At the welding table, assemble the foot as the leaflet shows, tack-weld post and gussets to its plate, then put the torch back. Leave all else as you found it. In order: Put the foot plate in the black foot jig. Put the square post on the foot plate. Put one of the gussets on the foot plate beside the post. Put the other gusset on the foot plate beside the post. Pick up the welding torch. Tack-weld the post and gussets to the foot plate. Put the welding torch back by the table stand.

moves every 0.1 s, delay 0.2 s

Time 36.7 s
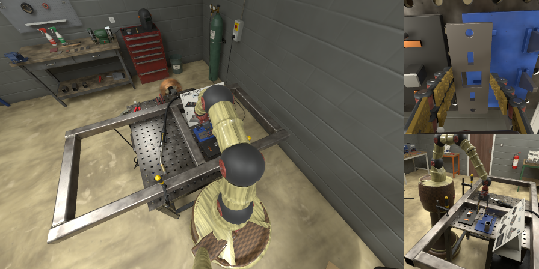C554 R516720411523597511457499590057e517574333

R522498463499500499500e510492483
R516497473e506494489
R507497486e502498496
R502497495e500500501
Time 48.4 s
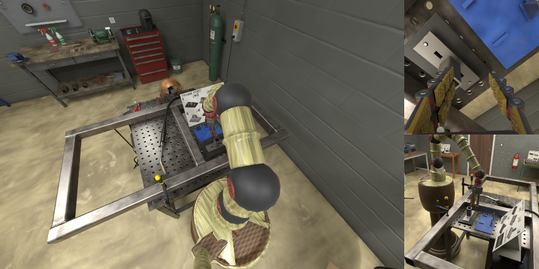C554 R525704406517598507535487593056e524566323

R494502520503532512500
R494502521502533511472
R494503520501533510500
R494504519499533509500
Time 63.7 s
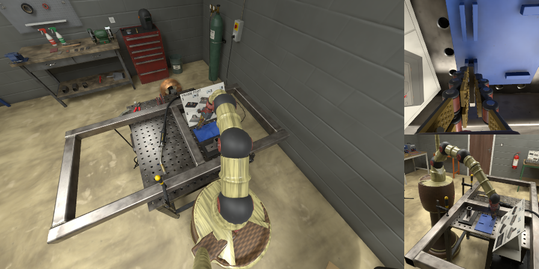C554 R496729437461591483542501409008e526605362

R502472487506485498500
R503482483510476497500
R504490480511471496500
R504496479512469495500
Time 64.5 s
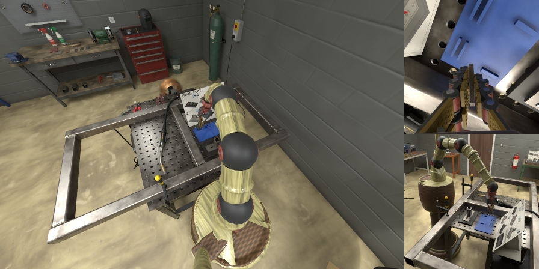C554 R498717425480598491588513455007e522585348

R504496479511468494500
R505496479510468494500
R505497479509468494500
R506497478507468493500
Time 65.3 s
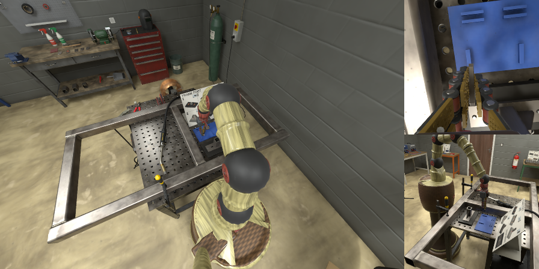C554 R503716409499600507588497547007e518572332

R508499479499468491500
R509499480497468490500
R509500481496468489500
R510500481496468487500
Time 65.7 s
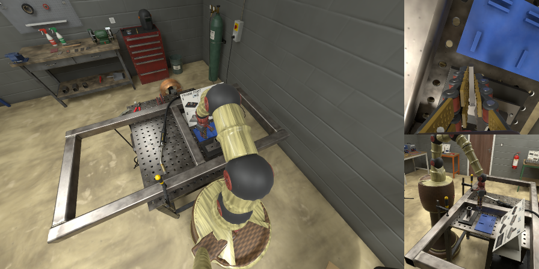C554 R506716401509599508557488581007e517569328

R510500481496469487500
R510500480495469487500
R511500480495469486500
R511500482495469486500
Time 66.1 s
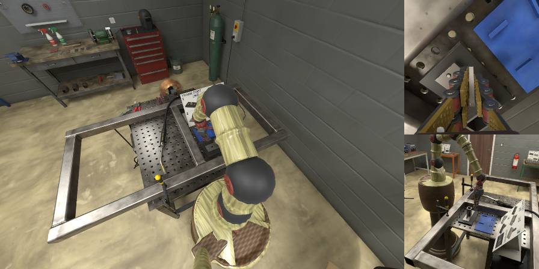C554 R510717394523597509513487598007e514568325

R510501482495470487500
R509501485496474489500
R509503488497479491500
R510507494498487494500
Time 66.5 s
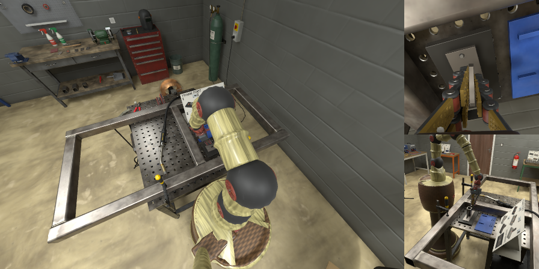C554 R514718387535592516469496595007e511568321

R510512499499494497500
R507508502
hold
R501498499
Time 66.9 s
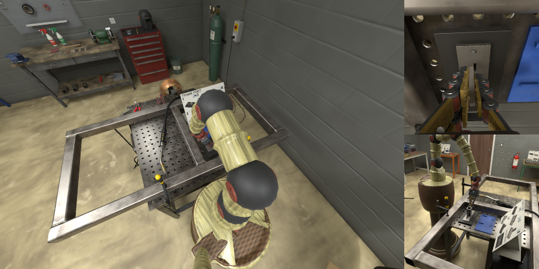C554 R517723387538590518457500590007e510571322

hold
hold
hold
R501499499
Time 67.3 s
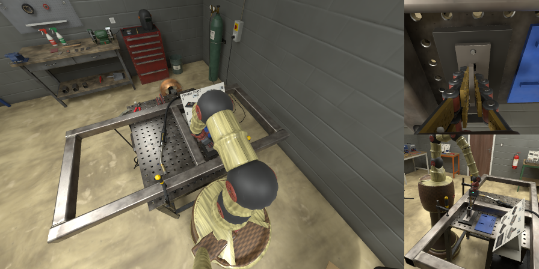C554 R518722387538590519457499591007e511571322

R501499500
hold
hold
hold
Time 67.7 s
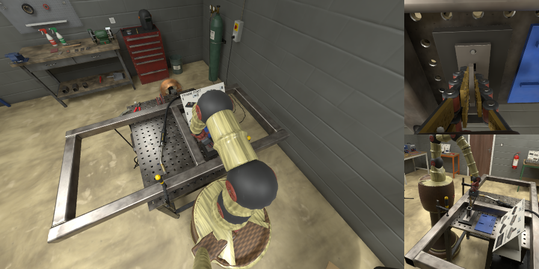C554 R518723387538590518458499591007e511571322

R500500500
R500502502
R500504502
R500503501
R501503499
R501503499
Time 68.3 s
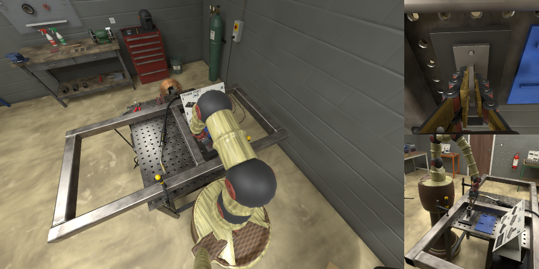C554 R518724388538590518458500591007e510572324

R500504499
R500504499
hold
R500500499500500501500
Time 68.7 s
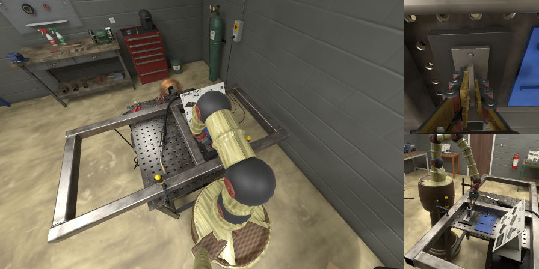C554 R518726388538590518458500591007e510574325

hold
hold
R500500499500500500514
hold
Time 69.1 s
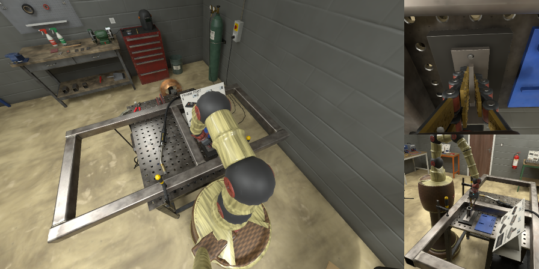C554 R517727388538590518458499591007e510574325

hold
hold
hold
hold
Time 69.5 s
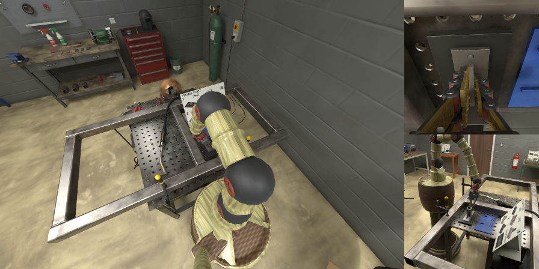C554 R517727388539590518458500591011e509574325

R501496499
R499485498
R495473497500500501532
R487461497501503501500
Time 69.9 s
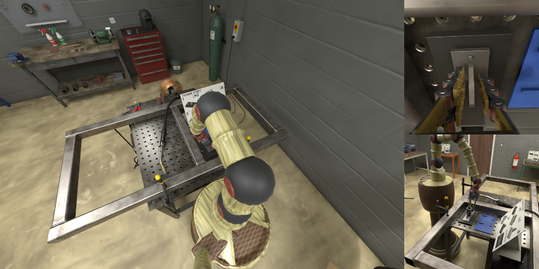C554 R518726387538591518458500591022e510573324

R478458497502509502500
R462470500505517504500
R450488503508524505500
R444500505509528506500
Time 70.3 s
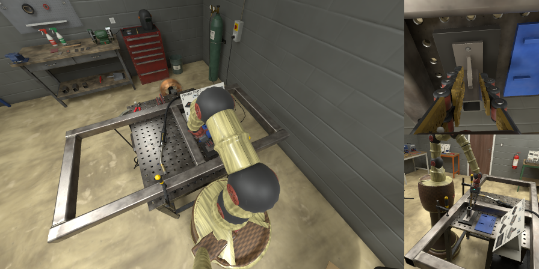C554 R510711387537591518465496594031e508564318

R442502505509529507500
R443502504509529508500
R444502504510529508500
R445502504510529507500
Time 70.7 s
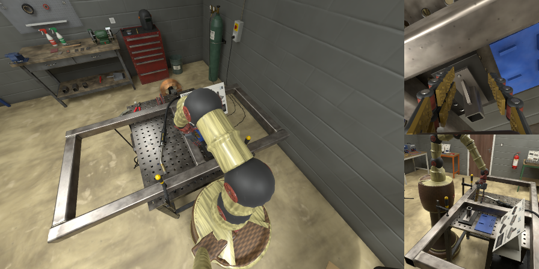C554 R488711389536592515504482598054e498569319

R444502505510529507500
R443503505510528508500
R443503505510528508500
R444502505510529508500
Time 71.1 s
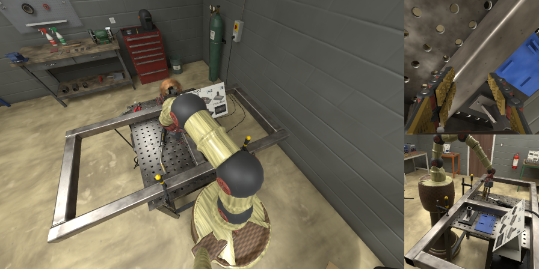C554 R465712391533593514545471585054e488576322

R444502505510529508500
R445502506510528508500
R445502505510528508500
R446502505510528508500
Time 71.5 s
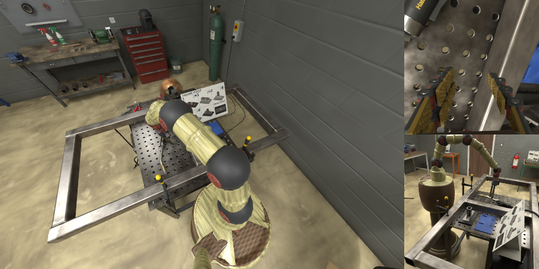C554 R441713393529595514577468555054e477584323

R449502505510526507500
R458501504508521506500
R470500503506515505500
R486499501503509503500
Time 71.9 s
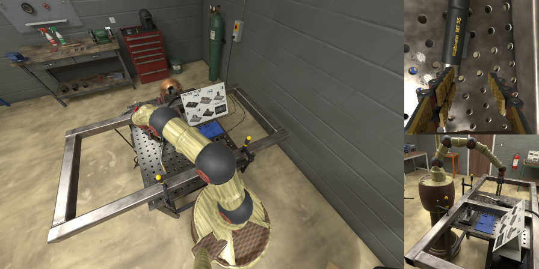C554 R419714395526595517594471517054e467593324

hold
hold
hold
hold
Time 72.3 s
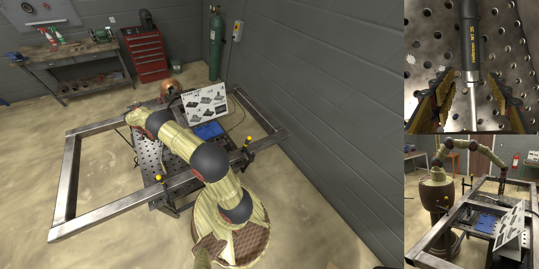C554 R413715396525595517596474505054e466594325

R501499500
R501499501
R502499501
Re502517498
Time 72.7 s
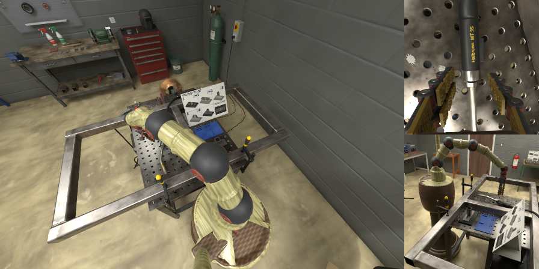C554 R413715396525595517596474506054e465595325

Re503517498
hold
hold
R505508500
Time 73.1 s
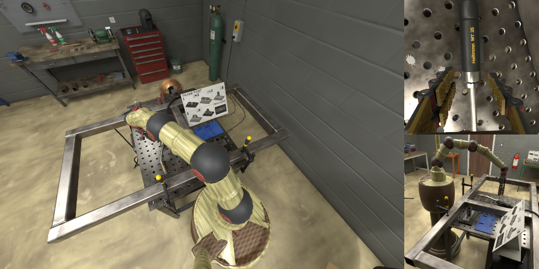C554 R413715396525595517596474506054e466597324

R508519501501499501500
R510528501
R509527502
R509525502
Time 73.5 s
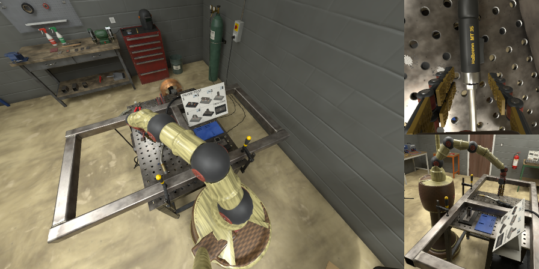C554 R415721397524595518596475506054e466600325

R508521503501500501500
R506517503
R506515502
R504508501
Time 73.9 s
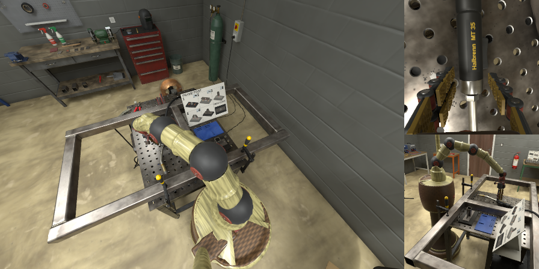C554 R418731398524595519597475506054e466605327

hold
Re499511502
R501498499500500500472
hold
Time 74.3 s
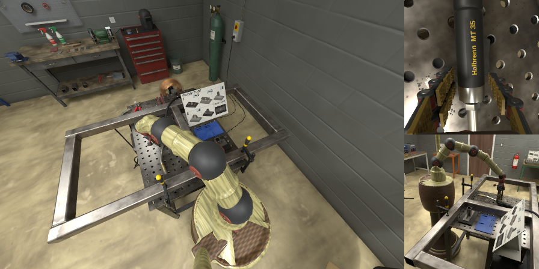C554 R418735398523595519597475506054e466607327

R502499500
hold
hold
hold
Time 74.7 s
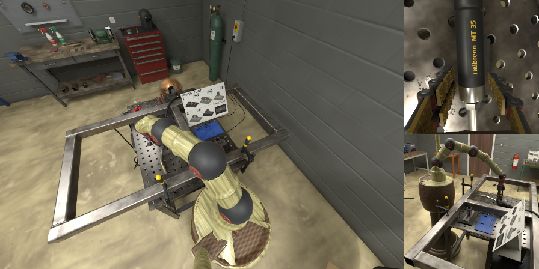C554 R418735399523595519597475506054e466607327

hold
hold
hold
hold
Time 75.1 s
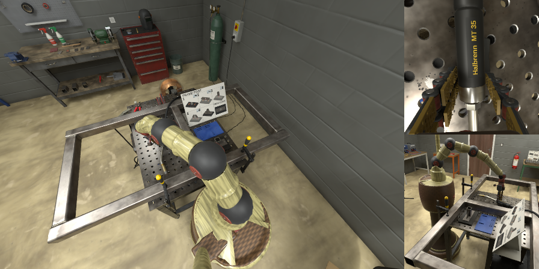C554 R418735399523595519597475506045e466607328

hold
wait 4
R503498499
hold
hold
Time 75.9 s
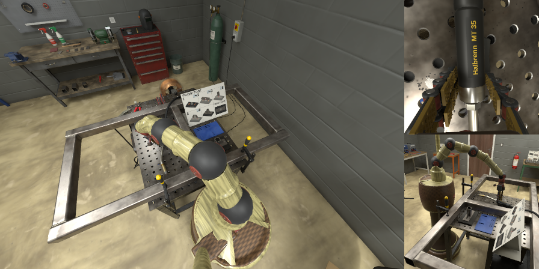C554 R419735398523595519597475506044e466607327

R505486500496499500500
R508472500493498499500
R513455498489497499500
R518446492489496499500
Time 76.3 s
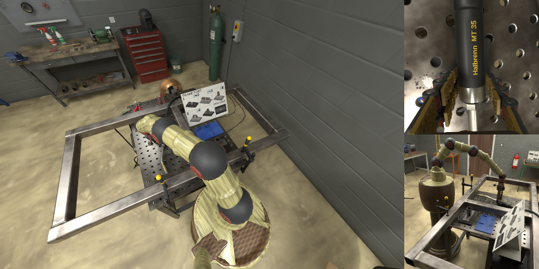C554 R421732398523596514596475509044e468604328

R527457478492495499500e515473494
R534474465496494499500e518475484
R539490455497493499500
R536493454497493499500
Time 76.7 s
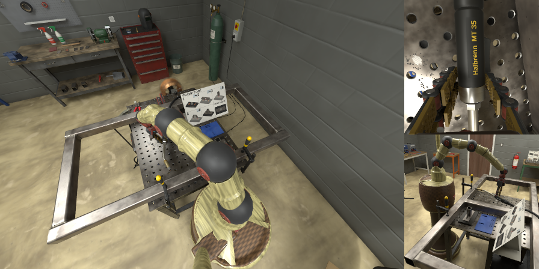C554 R431718389524597504596476517044e476591323

R534496454497494499500
R532497453497495499500
R531497454497495499500
R530497456
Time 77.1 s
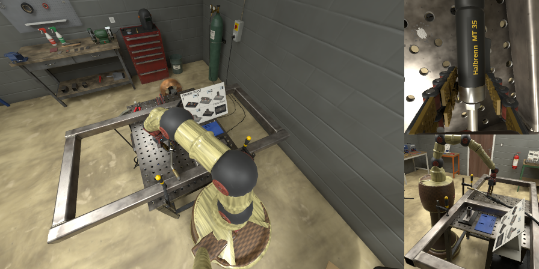C554 R445719372524597504595476522045e484581313

R524500465497496499500
R516504475
R507508487496497499500
R503511494495497499500
